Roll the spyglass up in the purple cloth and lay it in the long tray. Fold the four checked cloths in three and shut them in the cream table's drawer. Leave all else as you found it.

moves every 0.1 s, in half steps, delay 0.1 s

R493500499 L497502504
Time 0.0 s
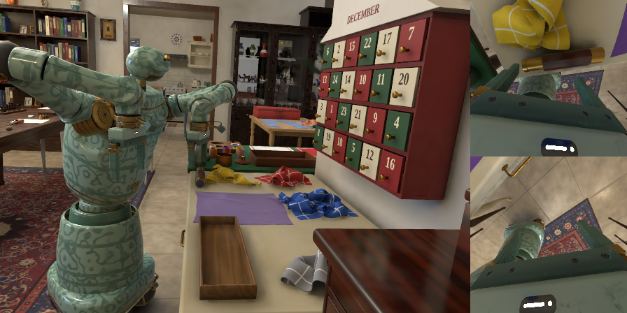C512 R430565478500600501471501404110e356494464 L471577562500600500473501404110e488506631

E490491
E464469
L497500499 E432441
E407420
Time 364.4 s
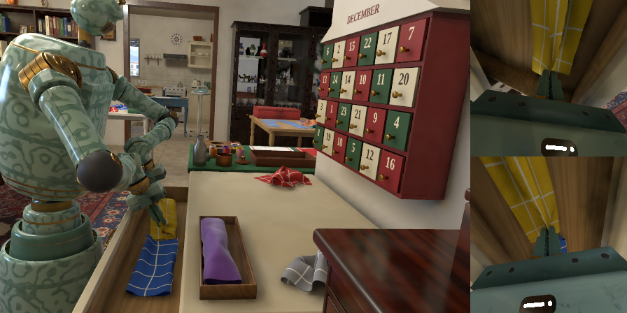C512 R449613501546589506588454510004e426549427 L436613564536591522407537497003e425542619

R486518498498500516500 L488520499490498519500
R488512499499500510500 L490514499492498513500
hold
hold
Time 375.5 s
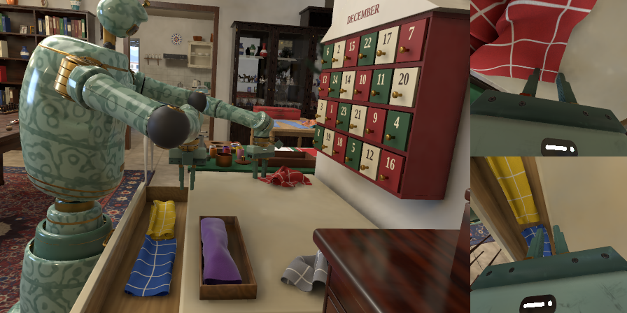C512 R467582503500600500599500512020e462523431 L530591577501600495420498440034e459519603

hold
L481500490498504500485
hold
hold
hold
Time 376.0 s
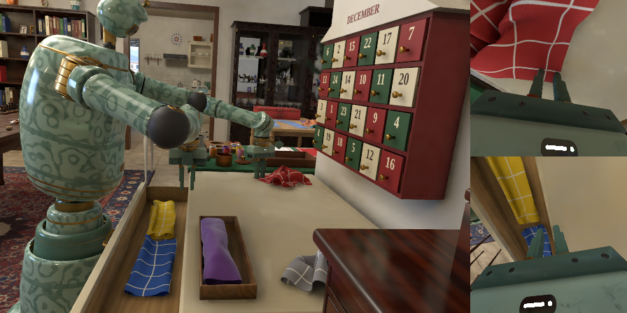C512 R467582503500600500599500512020e462523431 L530591578502600495420498440019e459519604

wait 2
L479500487498504500490
L479500487498504500490
L481498488500504500495
hold
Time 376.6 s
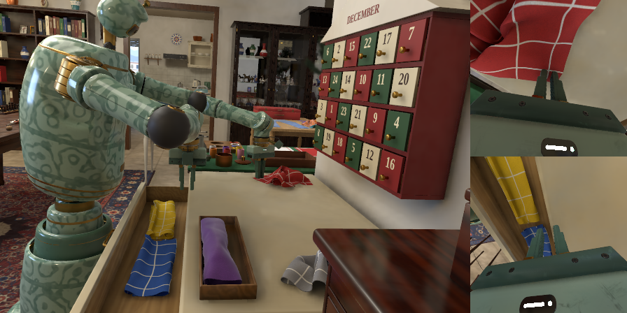C512 R467582504500600500599500512020e462523431 L530591578502600495420499440000e459519604

hold
hold
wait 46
L481492490
L479486489
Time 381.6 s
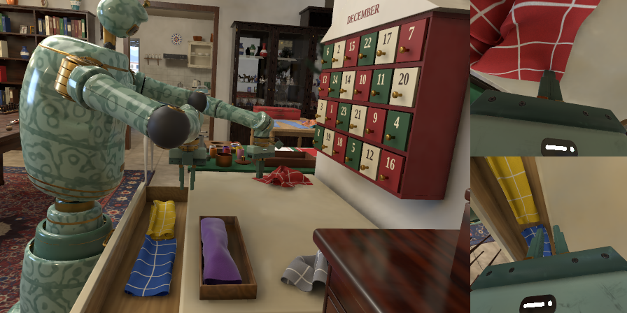C512 R467582503500600500599500512020e462523431 L530590577501600496420498440000e459519604

L479480489
L481478488
hold
L485492488
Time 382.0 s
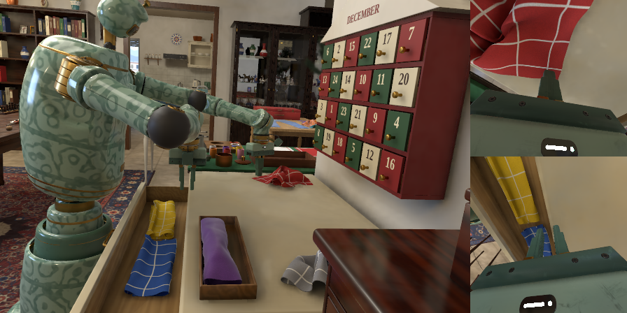C512 R467582503500600500599500512020e462523431 L529588577501600495420498440000e458518606

hold
hold
hold
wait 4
L483494488502502500538
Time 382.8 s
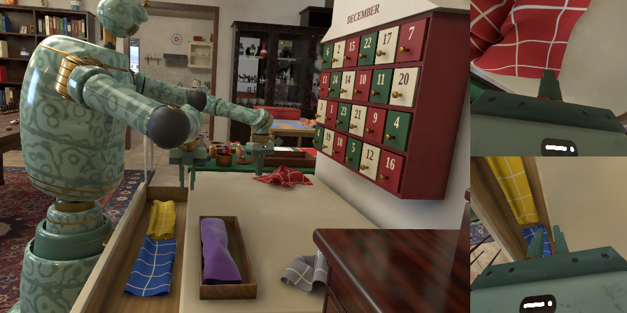C512 R467582503500600500599500512020e462523431 L529588577501600495420498440000e458518606

L480496485504502501500
L480500485506502501500
L481506490506502501500
L483510492504504501500
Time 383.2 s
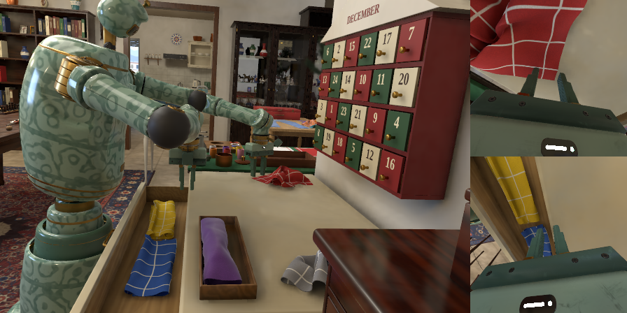C512 R467582503500600500599500512020e462523431 L528588575500600499420500440038e459518604

L485512494502504500500
L487508494
L487504494
hold
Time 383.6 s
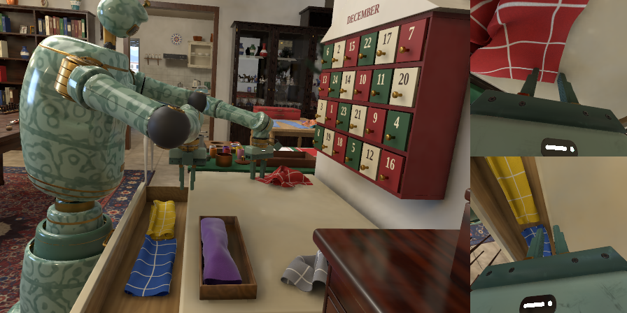C512 R467582503500600500599500512020e462523431 L528591575500600500420500440038e459519602

hold
hold
L485498494500502500484
hold
hold
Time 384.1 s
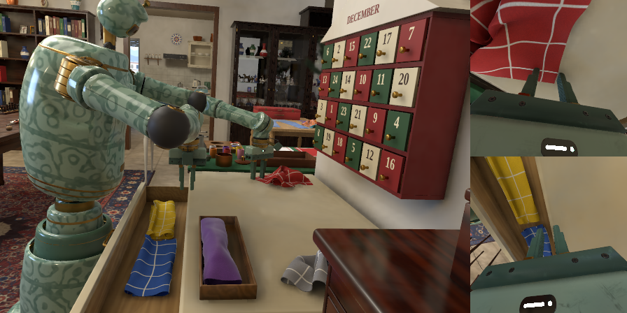C512 R467582503500600500599500512020e462523431 L528591576500600501420500440022e459519602

L483498492498504500500
hold
hold
L483498492498504500490
L483498492498504500490
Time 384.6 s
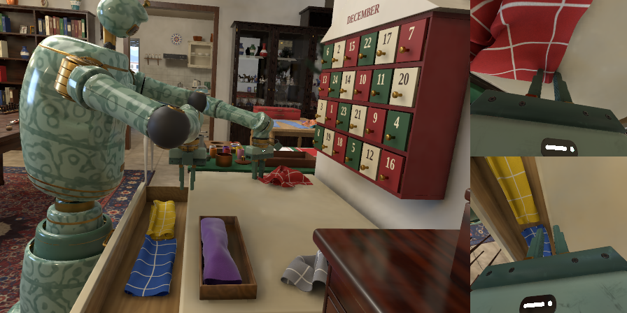C512 R467582503500600500599500512020e462523431 L528591576500600501420500440022e459519602

L483498490500502500490
L483498490500502500494
L483498490498504500494
hold
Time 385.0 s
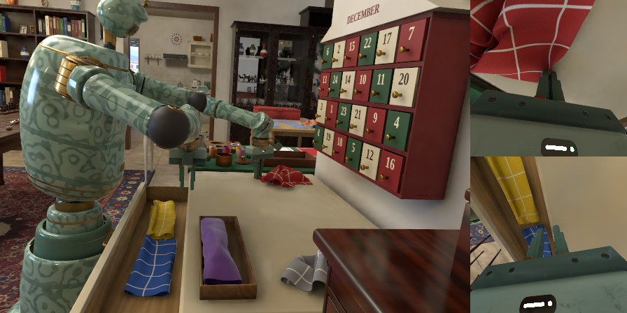C512 R467582503500600500599500512020e462523431 L528591575499600501420500440004e459519602

hold
hold
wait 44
L483490494500502498500
L480478495501502496500
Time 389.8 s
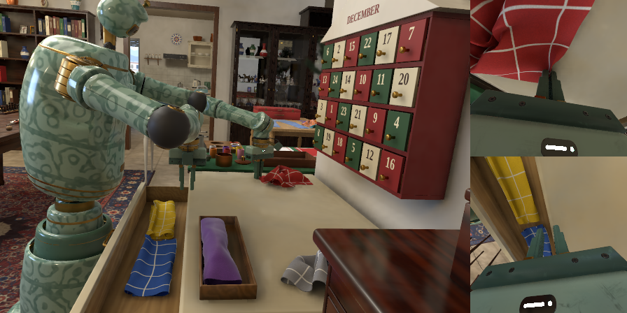C512 R467582503500600500599500512020e462523431 L528590575499600500420500440003e459519603

L478460499503502494495
L472450498503502494500e503476508
L462454495501498496500
L454462496498494498500
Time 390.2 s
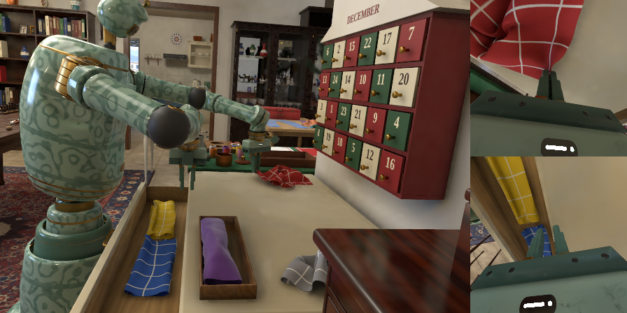C512 R467582503500600500599500512020e462523431 L524582576504600502421504439003e458513613

L445472501498490498500
L441478506496488498500
L432480507496488498500
L426482509498488498500
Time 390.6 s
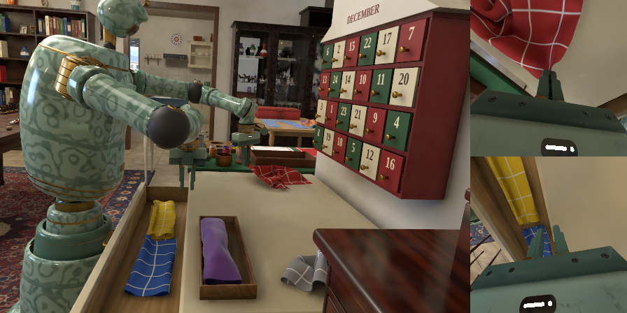C512 R467582504500600500599500512020e462523431 L512577577506600500426505433003e453509625

L426484509498488498500
L427486507498486500500
L427484503496488499500
L427484501496488498500
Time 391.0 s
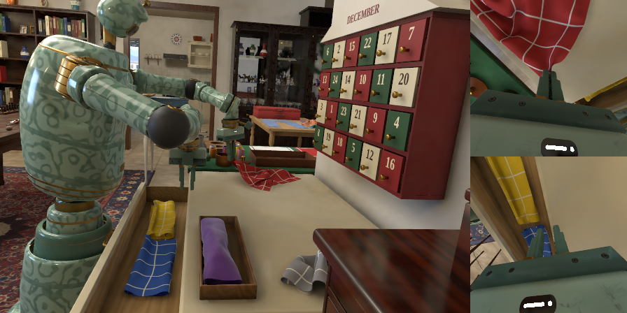C512 R467582504500600500599500512020e462523431 L498573578509600499432505427003e447506636

L429484501496490498500
L434484500494490499500
L434484498494492499500
L434484496494492499500
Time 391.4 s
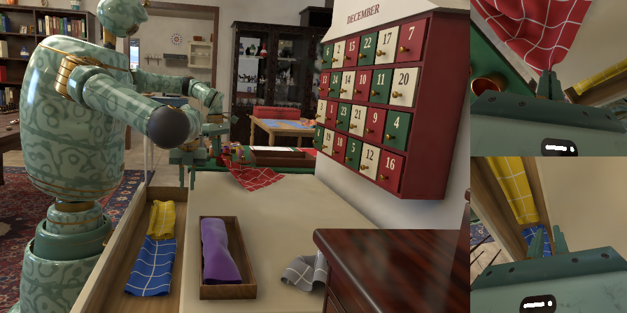C512 R467582504500600500599500512020e462523431 L484570578511599496437504422003e441504643

L432484495494492499500
L434486496494492497500
L436488494494492497500
L438488494494492499500
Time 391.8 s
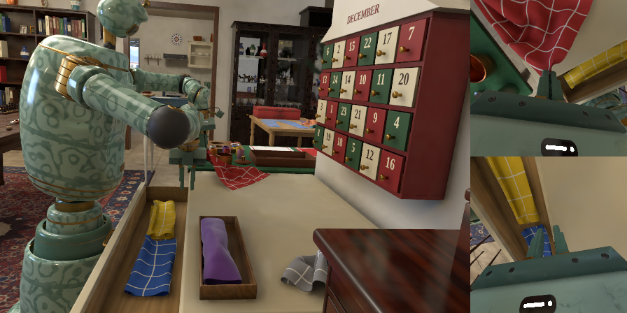C512 R467582504500600500599500512020e462523431 L471567578514599492442502419003e436502649

L452490494496494499500
L468494496498496500500
L484500498
hold
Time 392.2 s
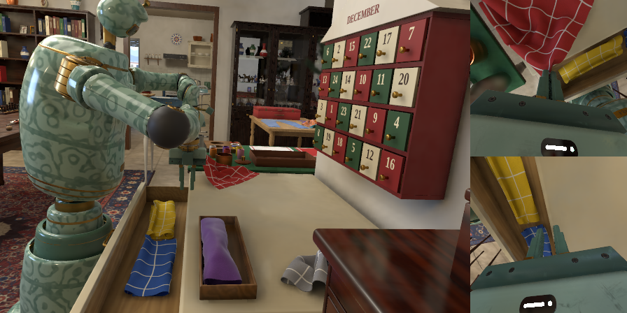C512 R467582503500600500599500512020e462523431 L464565577515598491445500417003e433501651

L496500498
L496500498
hold
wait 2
R501498506500496500518
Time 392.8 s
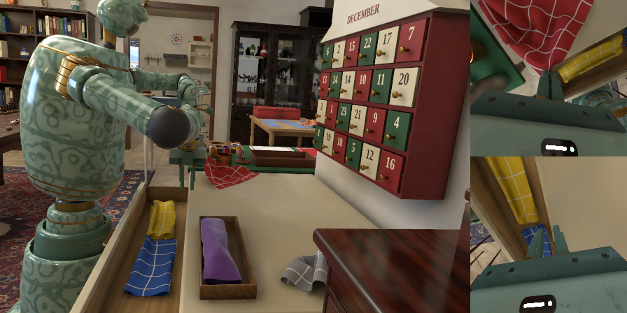C512 R467582504500600500599500512020e462523431 L464565577514599491445500417003e433501651

R506494515500492500500
R515490528500486500500
R521488539500478500500 L496500499498500500500
R524488547500474500500
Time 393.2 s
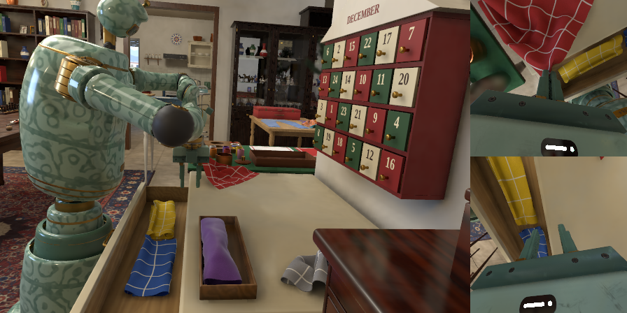C512 R470581508500600500598500519038e464522434 L464565577514599491445500417003e433501651

R526490550500474500500
R528494550500474500500
R530496552500472498500
R530498552502472498500
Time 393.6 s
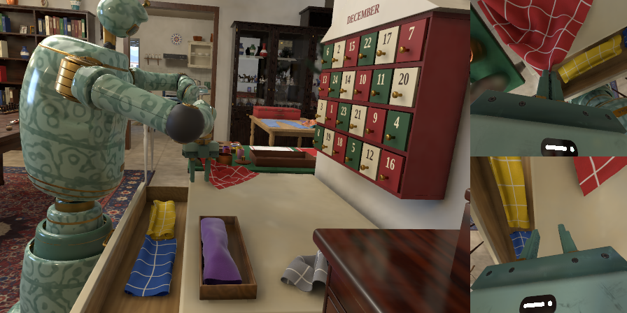C512 R477579519499600499591501541038e469522447 L464565577514598490445500417003e433501651

R529500554502474498500
R531504554500474498500
R531506556500474498500
R531510554502474498500
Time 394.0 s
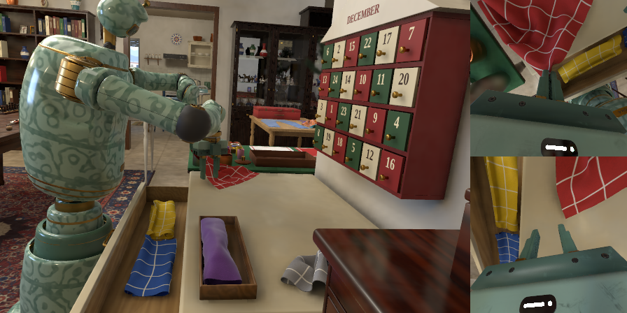C512 R485579531500600500582500558038e472523459 L464565577514598490445500417003e433501651

R528512550502476498500
R521510539500482498500
R513506526500488498500
R505504511
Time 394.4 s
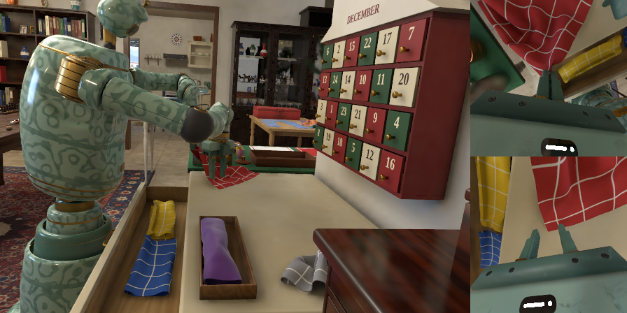C512 R490581539500600500573500569038e472525468 L464565577514598490445500417003e433501651

hold
hold
hold
hold
hold
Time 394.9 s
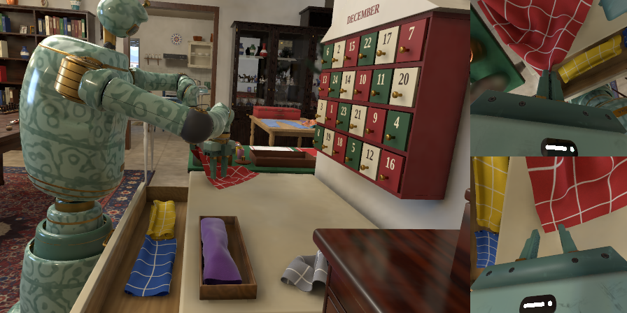C512 R491582539500600500573499569038e472526468 L464565577514598490445500417003e433501651

R498498500
R500498500
hold
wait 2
R496506498
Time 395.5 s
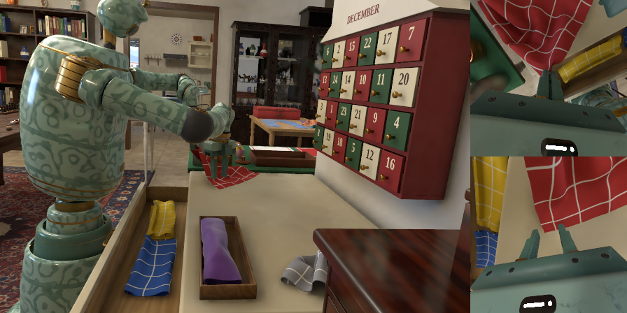C512 R491581540500600500573499569038e472526468 L464565577514598490445500417003e433501651

R499514496500498500500
R499524494500496500500
R501530494500494500500
R499530496
